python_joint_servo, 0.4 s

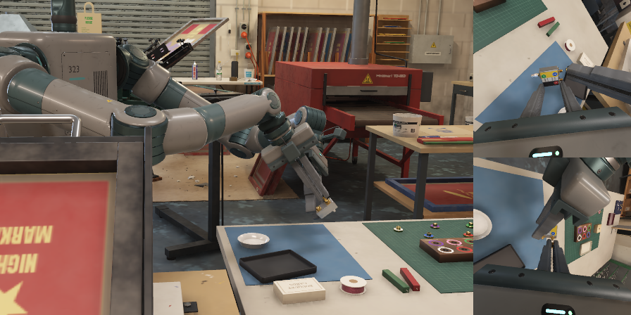R joints 77 11 -80 89 -129 71 -34, 732 109 146, 50 31 -81, 76 29 58, 5. L joints 48 33 -40 93 71 -77 -143, 709 138 90, 26 -56 -79, -11 -83 55, 40. Torso joints 756. Camera 1078 -1106 502, -42 88 -21, 90 43 2
right.servo_j([1.340, 0.190, -1.399, 1.551, -2.253, 1.246, -0.591])
right.gripper.move(0.005)
left.servo_j([0.844, 0.569, -0.692, 1.616, 1.237, -1.351, -2.499])
left.gripper.move(0.040)
torso.move(0.756)

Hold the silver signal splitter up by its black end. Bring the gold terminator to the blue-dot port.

right.servo_j([1.339, 0.187, -1.403, 1.554, -2.264, 1.247, -0.585])
right.gripper.move(0.000)
left.servo_j([0.844, 0.568, -0.693, 1.615, 1.238, -1.351, -2.499])
left.gripper.move(0.001)
